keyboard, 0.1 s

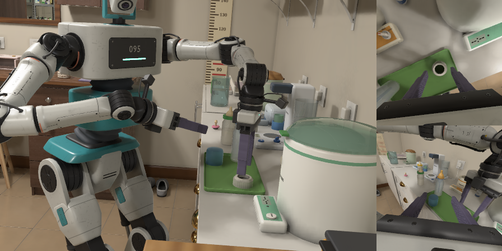R 31 301 1156, 72 32 61, 65 0 -76, 80. L 183 391 1085, -1 100 0, -31 0 -95, 74. Base. Camera 453, 1 25 97, 100 -6 0

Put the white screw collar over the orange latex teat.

-
